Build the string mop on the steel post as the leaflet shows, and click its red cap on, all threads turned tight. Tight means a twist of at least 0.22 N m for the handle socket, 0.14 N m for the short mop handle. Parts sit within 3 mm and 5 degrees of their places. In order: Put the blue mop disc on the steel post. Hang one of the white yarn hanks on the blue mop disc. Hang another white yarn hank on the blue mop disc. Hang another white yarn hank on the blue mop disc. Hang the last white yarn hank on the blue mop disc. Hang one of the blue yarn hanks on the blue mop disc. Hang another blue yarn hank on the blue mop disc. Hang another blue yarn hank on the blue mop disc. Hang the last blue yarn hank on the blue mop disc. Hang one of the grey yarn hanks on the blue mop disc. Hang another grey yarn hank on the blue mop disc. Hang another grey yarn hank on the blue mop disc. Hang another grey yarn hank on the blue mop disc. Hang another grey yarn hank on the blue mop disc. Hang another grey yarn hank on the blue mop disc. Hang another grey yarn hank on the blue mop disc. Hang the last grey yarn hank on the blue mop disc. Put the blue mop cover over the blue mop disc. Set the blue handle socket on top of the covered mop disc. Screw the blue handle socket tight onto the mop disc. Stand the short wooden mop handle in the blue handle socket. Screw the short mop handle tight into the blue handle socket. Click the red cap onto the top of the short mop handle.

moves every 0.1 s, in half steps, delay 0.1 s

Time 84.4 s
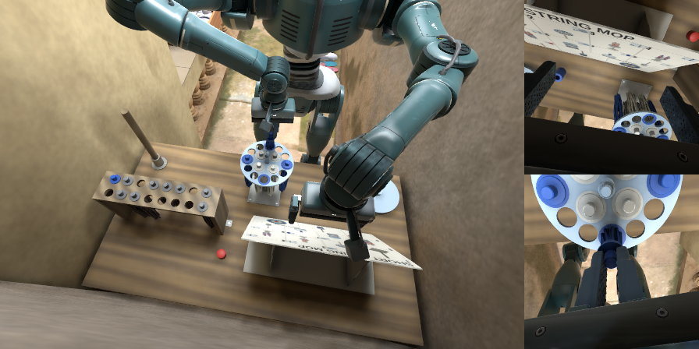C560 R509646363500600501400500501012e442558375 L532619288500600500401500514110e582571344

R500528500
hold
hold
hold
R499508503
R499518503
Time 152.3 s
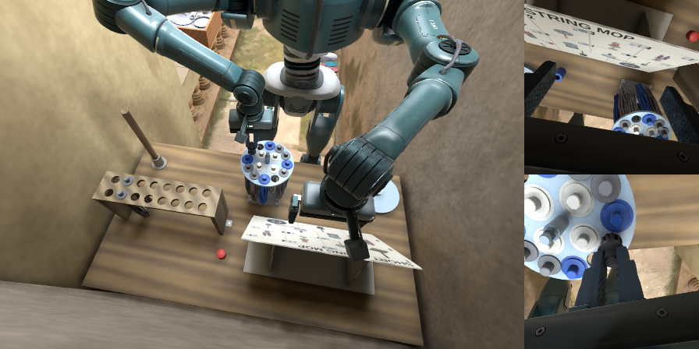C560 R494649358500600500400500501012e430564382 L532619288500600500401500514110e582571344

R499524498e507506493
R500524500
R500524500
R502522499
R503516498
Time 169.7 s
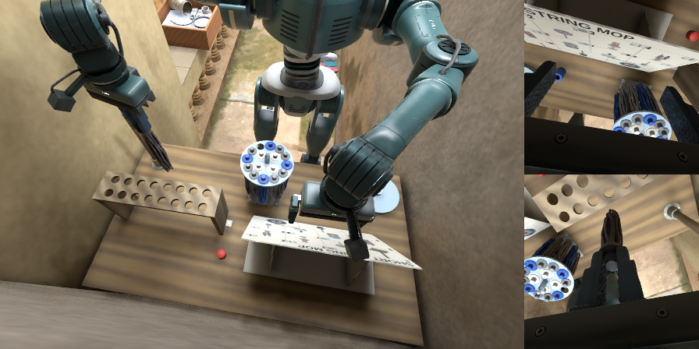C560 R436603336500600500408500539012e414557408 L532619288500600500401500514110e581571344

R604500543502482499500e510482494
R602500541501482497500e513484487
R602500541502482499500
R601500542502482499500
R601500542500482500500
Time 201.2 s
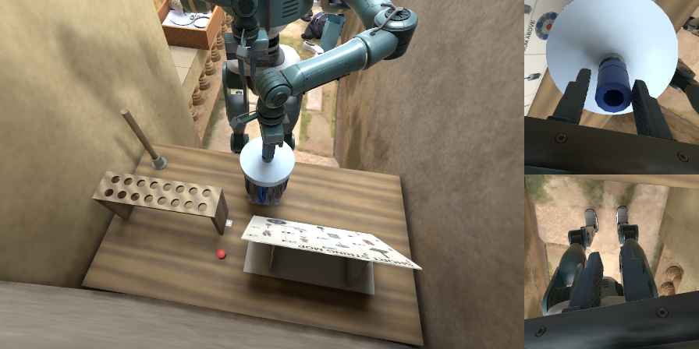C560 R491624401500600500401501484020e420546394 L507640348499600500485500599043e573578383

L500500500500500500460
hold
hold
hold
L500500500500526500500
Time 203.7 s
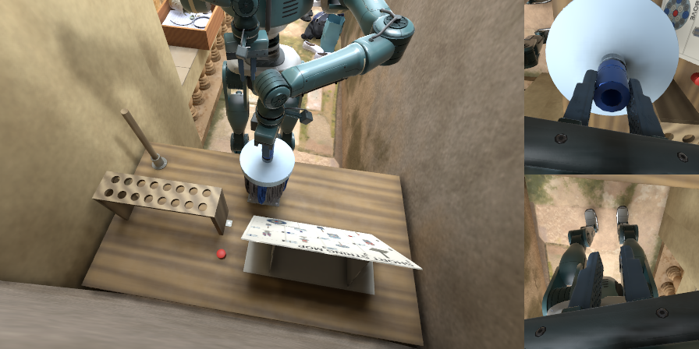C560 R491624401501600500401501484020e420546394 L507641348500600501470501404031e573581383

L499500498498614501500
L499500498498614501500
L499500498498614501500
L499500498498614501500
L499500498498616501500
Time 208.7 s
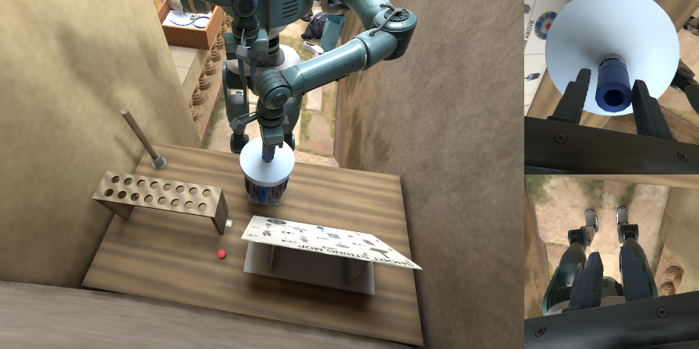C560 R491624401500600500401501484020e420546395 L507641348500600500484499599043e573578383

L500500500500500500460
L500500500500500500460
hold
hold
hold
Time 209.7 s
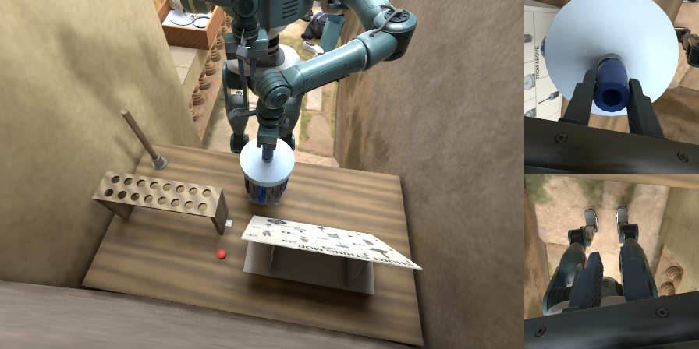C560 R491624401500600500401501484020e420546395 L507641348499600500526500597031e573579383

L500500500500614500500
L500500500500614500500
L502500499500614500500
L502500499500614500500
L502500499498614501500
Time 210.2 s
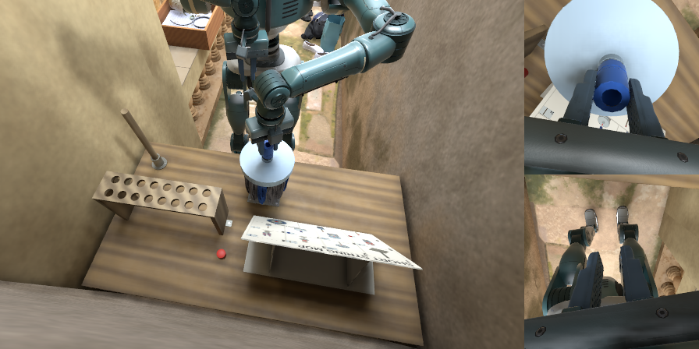C560 R491624401501600500401501484020e420546395 L506641348500600501596500528031e573580383

L502500499498616501500
L502500499500616500500
L502500499499614498500
L502500499497614499500
L502500499498614501500
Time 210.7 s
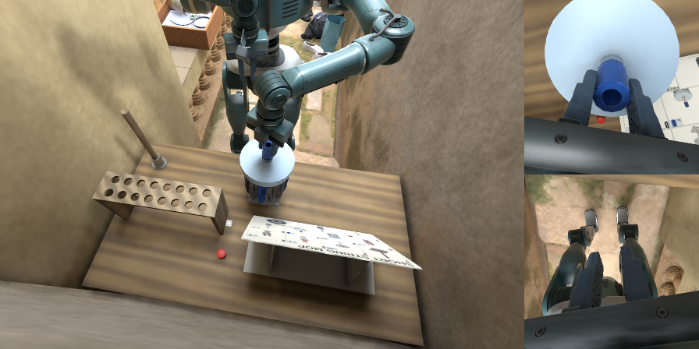C560 R491624401501600500401501484020e420546395 L506641348499600501580501440031e573581383

L501500497500616500500
L501500497499616498500
L501500497497614499500
L502500499498614501500
L501500497498614501500
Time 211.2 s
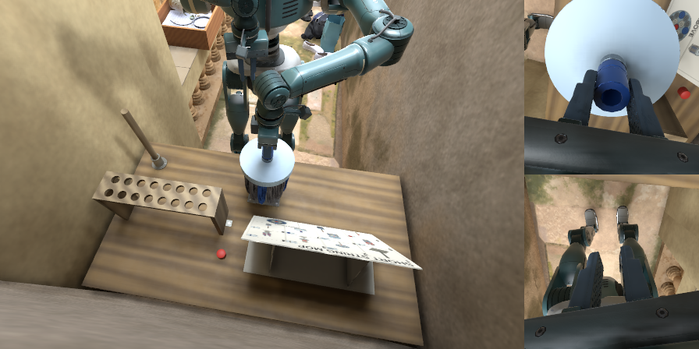C560 R491624401501600500401501484020e420546395 L506641348500600501480501402031e573582383

L501500497498614501500
L501500497498614501500e502494499
L501500497498614501500
L499500498498616501500
L499500498498614501500
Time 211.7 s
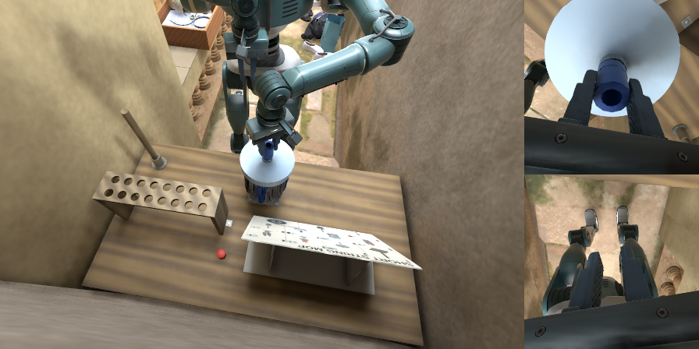C560 R491623401501600500401501484020e420546394 L507642348499600501406500466031e573581383

L499500498498614501500
L499500498498616501500
L499500498498616501500
L499500498498590501500
L499500498498546501500
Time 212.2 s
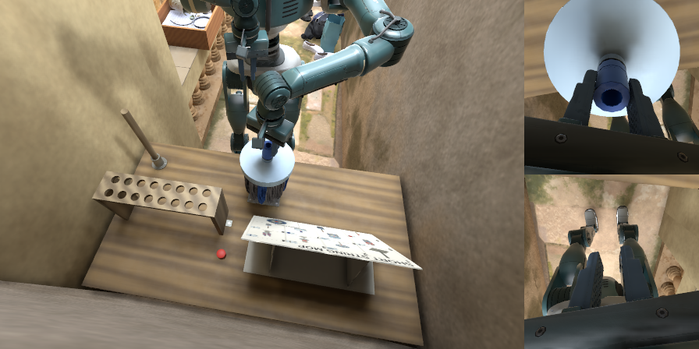C560 R491624401500600500401501484020e420546394 L507642348500600501423499563031e573582383

hold
hold
L499500498500500500512
hold
L500500500
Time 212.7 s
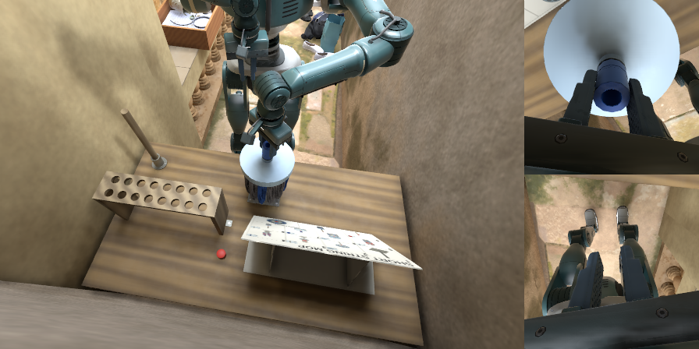C560 R491624401500600500401501484020e420546394 L507642348500600501437499578034e573582383

hold
L501500502498492501500
L500500500499454498500
L500500500499412498500
L500500500500390500500
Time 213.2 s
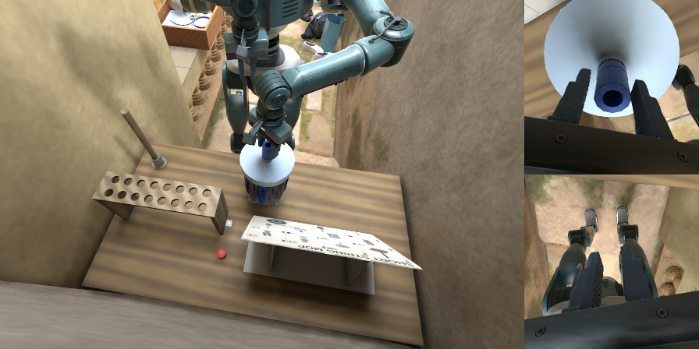C560 R491624401500600500401501484020e420546394 L507642348500600500428500569043e573582383

L500500500500386500500
L500500500500386500500
L500500500500386500500
L500500500500386500500
L500500500500386500500e502494499
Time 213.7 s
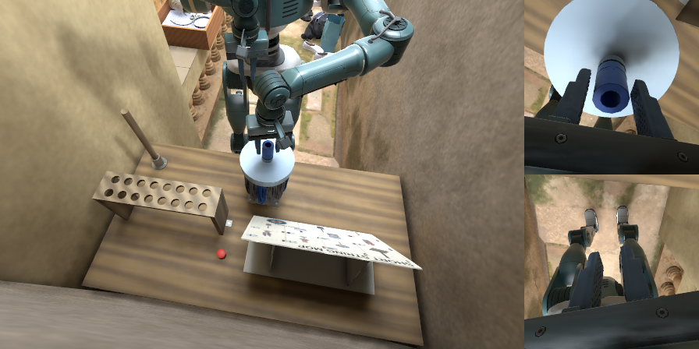C560 R491624401501600500401501484020e420546394 L507642348500600500403500476043e573582383

L500500500500386500500
L500500500500386500500
L500500500500386500500
L500500500500386500500
L500500500500384500500
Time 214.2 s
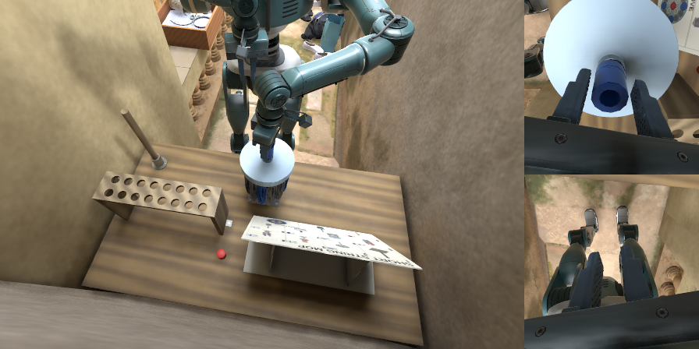C560 R491624401500600500401501484020e420546394 L507642348500600500470500405043e573581383

L500500500500384500500
L500500500500386500500
L500500500500386500500
L500500500502386499500e494492499
L500500500502386499500
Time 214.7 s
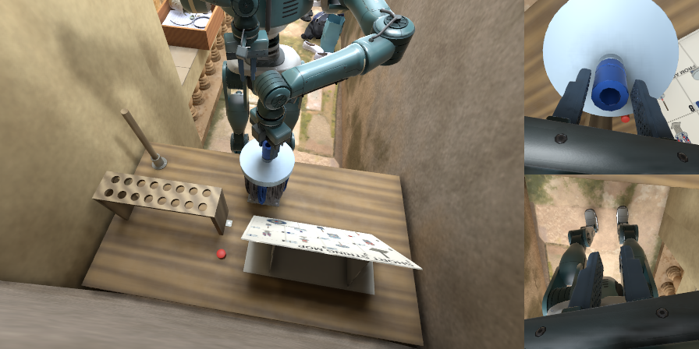C560 R491624401501600500401501484020e420546394 L507642348499600500567500425043e573581383

L500500500499386498500
L500500500499386498500
L500500500500386500500
L500500500500384500500
L500500500500386500500
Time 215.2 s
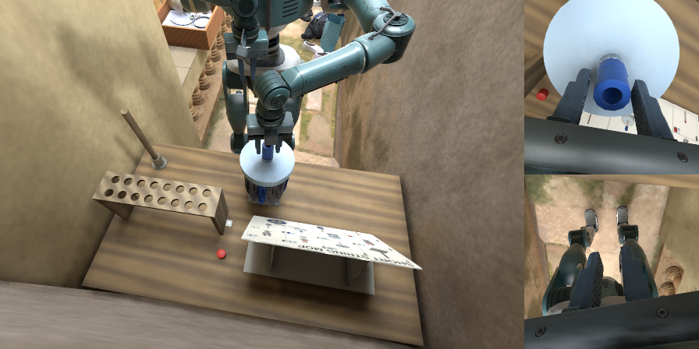C560 R491624401500600500401501484020e420546394 L507642348500600500598500518043e573580383

L500500500500386500500
L500500500500386500500
L500500500502386499500
L500500500502386499500
L500500500499392498500
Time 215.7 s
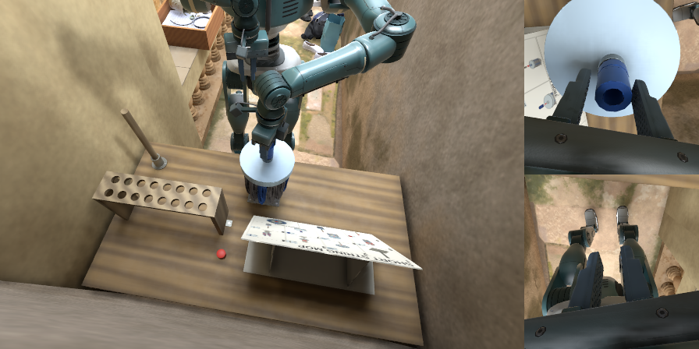C560 R491624401500600500401501484020e420546394 L507642348499600500535500594043e573580383

L500500500499430498500
hold
hold
L500500500501500502460
L500500500501500502460
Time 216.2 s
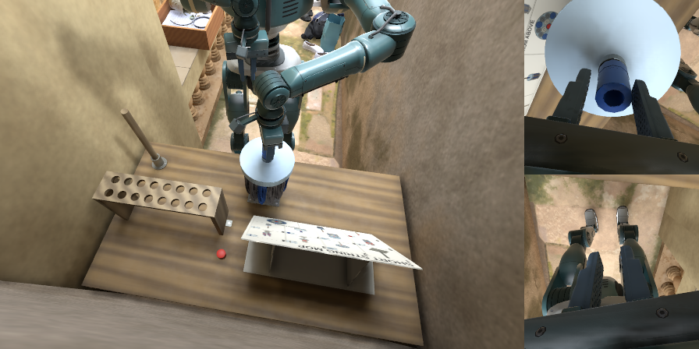C560 R491624401501600500401501484020e420546394 L507642348500600500484500599043e572579383

L500500500500500500460
L500500500500500500466
hold
hold
L500500500500508500500
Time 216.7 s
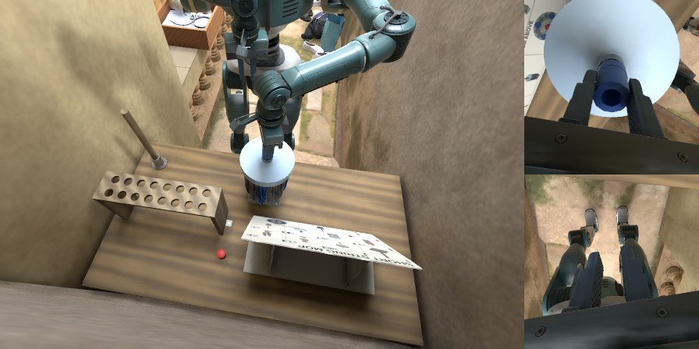C560 R491624401501600500401501484020e420546394 L507642348499600501484499599031e573579383

L500500500500546500500
L500500500500586500500
L500500500500608500500
L500500500500612500500
L502500499498612501500
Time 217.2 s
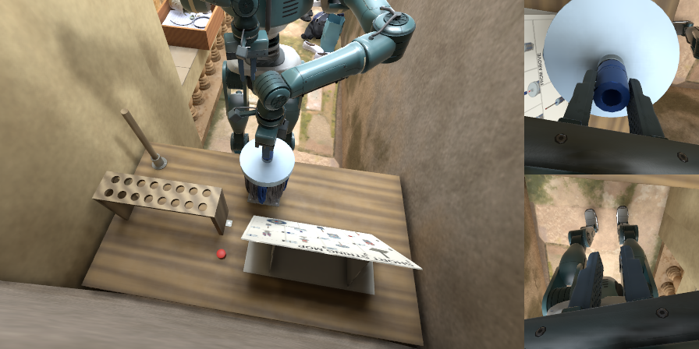C560 R491624401501600500401501484020e420546394 L506642348499600501534499594031e573580383

L502500499498614501500
L502500499500614500500
L502500499499612498500
L502500499497612499500
L502500499498612501500
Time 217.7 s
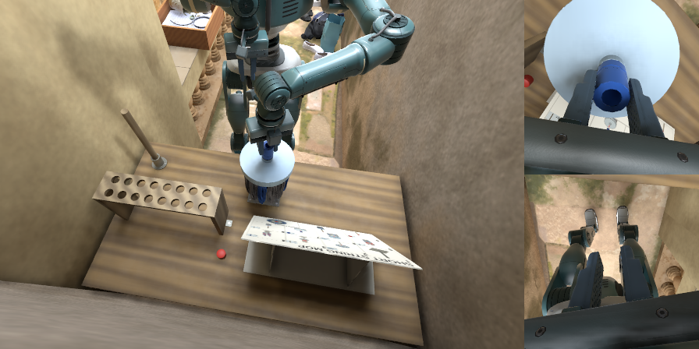C560 R491624401501600500401501484020e420546394 L506642348499600501595500530031e573581383

L502500499498614501500
L502500499499614498500
L501500497497614499500
L501500497498612501500
L501500497498612501500
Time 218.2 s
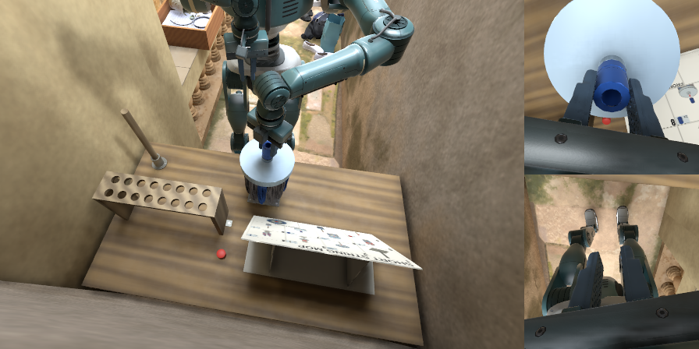C560 R491624401501600500401501484020e420546394 L506642348500600501569501427031e573582383

L501500497498612501500
L501500497497614499500
L501500497497614499500
L501500497498614501500
L501500497498612501500
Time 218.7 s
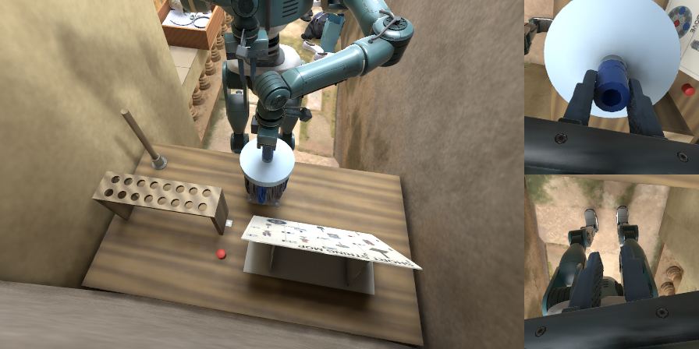C560 R491624401501600500401501484020e420546394 L507642349500600501475501403031e573582383

L499500498498612501500
L499500498498612501500
L499500498498612501500
L499500498498610501500
L499500498498594501500
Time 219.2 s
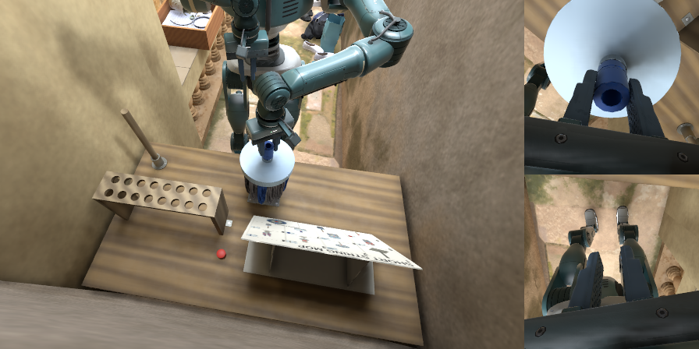C560 R491624401500600500401501484020e420546394 L507642348500600501405500470031e573583383

L499500498498574501500
L499500498498564501500
L499500498498558501500
L500500500500540500500
hold
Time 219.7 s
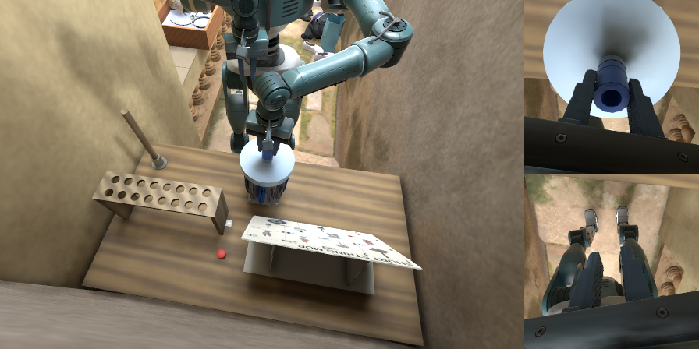C560 R491624401501600500401501484020e420546394 L507642348499600500406499535032e573583383

L501500502
hold
L501500502500506500500
L501500502500528500500
L500500500500546500500
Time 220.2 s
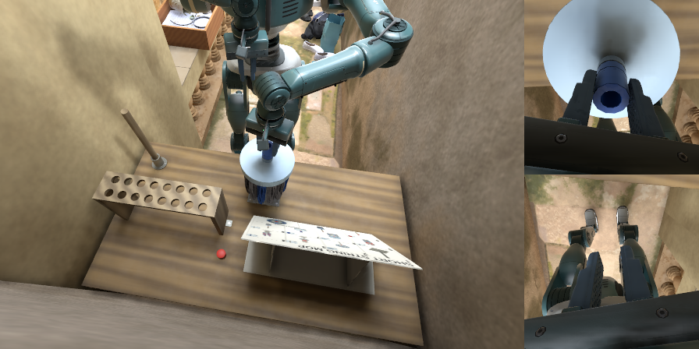C560 R491624401501600500401501484020e420546394 L506642348499600500410499544032e573583383

L502500499500536500500
L502500499500516500500
hold
hold
L502500499500526500500
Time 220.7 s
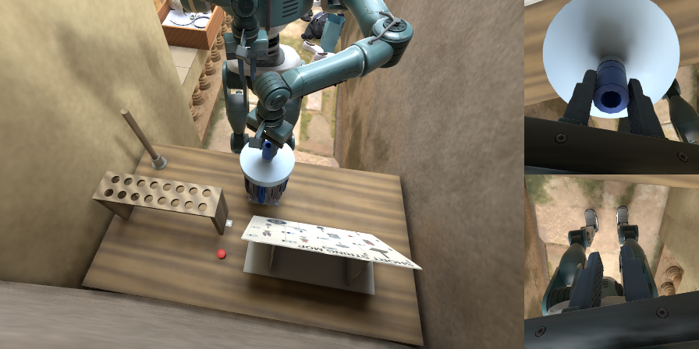C560 R491624401501600500401501484020e420546394 L506642348499600500421499561032e573583383

L500500500500548500500
L502500499499538498500
hold
hold
hold
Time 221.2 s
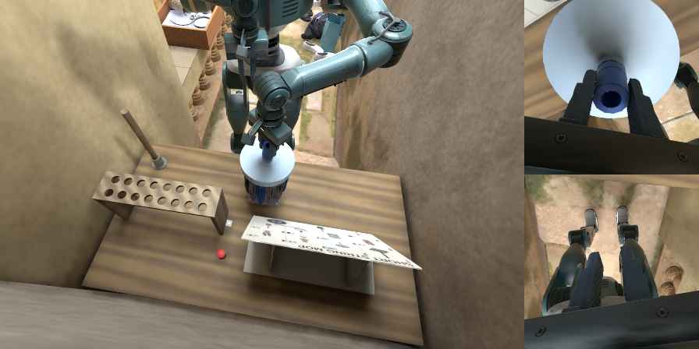C560 R491624401501600500401501484020e420546394 L506642348500600500436499577031e573583383

L502502499500504500511
hold
L500500500
hold
L498496501
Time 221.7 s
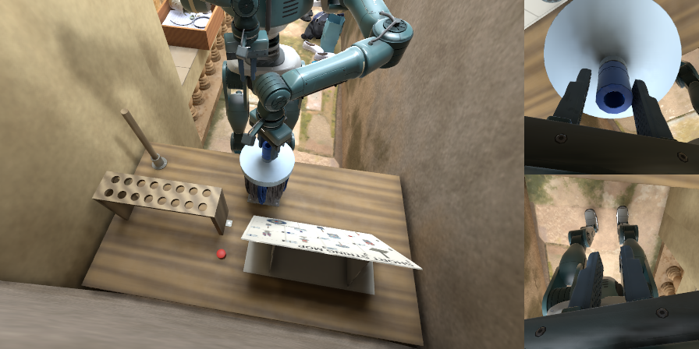C560 R491624401500600500401501484020e420546394 L507642348499600501437499577042e573583383

L500484500
L500468500
L500452500500496500500
L500444500500490500500
L500450500499478498500
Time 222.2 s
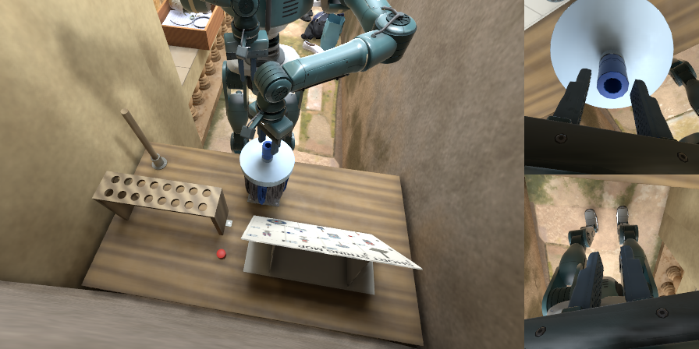C560 R491624401500600500401501484020e420546394 L507635348499600500436499576042e573580383

L500462500499470498500e496472500
L500472500500468500500
L500478500500468500500
L502484499500470500500
L500486500500474500500
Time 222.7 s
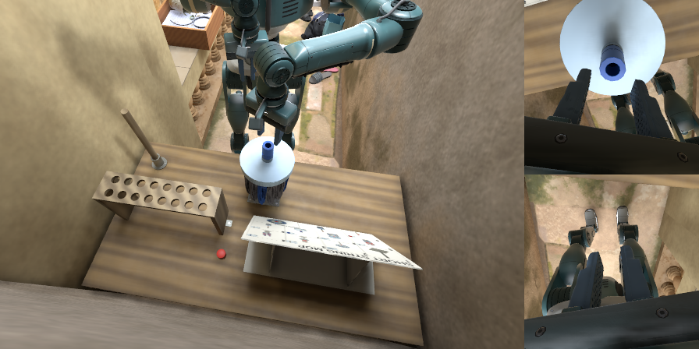C560 R491624401500600500401501484020e420546394 L507627348500600500420500559042e573574383

L500492500500484500500
hold
hold
hold
B499504495
B497510487
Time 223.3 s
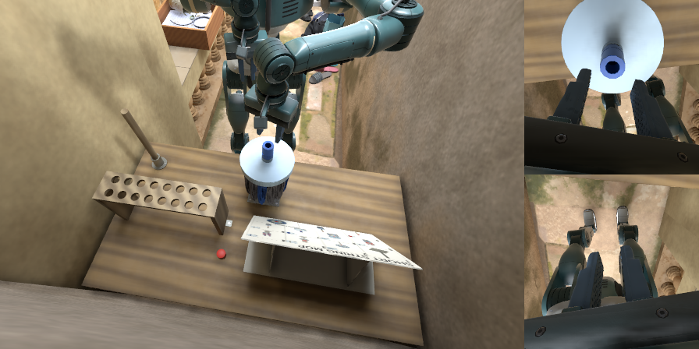C560 R491624401501600500401501484020e420546394 L507625348500600500413500549042e573573383

B494517477
B491523468
B489529461
B489533455
B488535452
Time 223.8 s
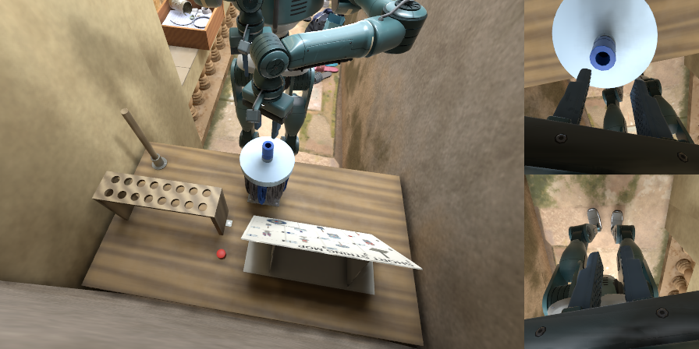C560 R495624407501600500400501495020e423546406 L505625353500600500419500558042e574573381

B488536451
B488535452
B489533454
B490530459
B491525465
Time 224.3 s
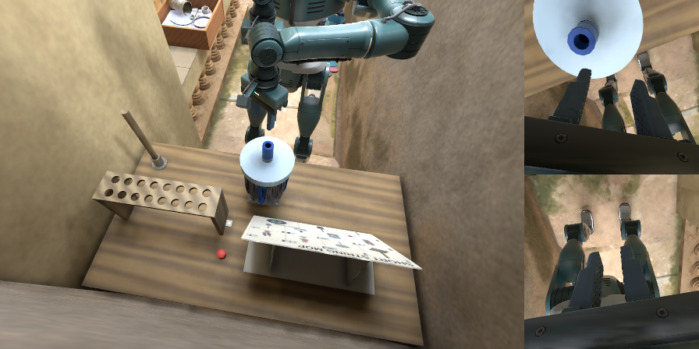C560 R502624415501600500401501510020e431546427 L503625360500600500429500570042e576573376

B493520473
B495513483
B498506492
hold
L497500499
